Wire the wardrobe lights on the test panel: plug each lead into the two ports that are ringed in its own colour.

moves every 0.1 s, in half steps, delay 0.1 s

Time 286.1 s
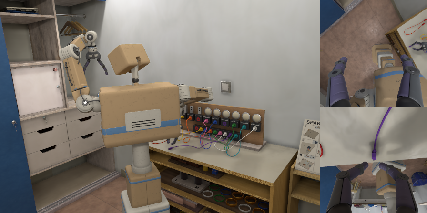C513 R515675683471593476564500423025t500479646i500520646e580588678 L397541658495599515595500532126t500575646i500426647e381507601

hold
hold
hold
R500518496
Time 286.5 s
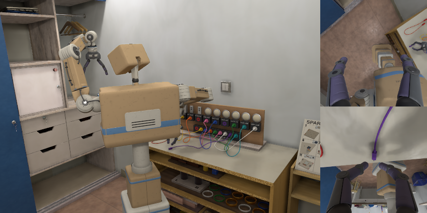C513 R515675683471593476564500423025t500479646i500520646e580588678 L397541658496599515595500532126t500575646i500426647e381507601

R502538495501500497500
R503540497
R501528497
R499518496
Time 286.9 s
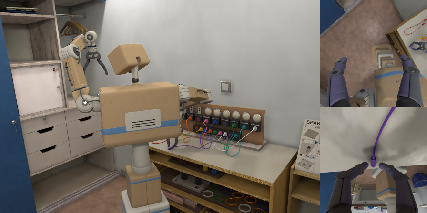C513 R516683683472593476564500423025t500479646i500520646e578592678 L397541658496599515595500532126t500575646i500426647e381507601

R499510498
hold
hold
Rt500504500i500496500
hold
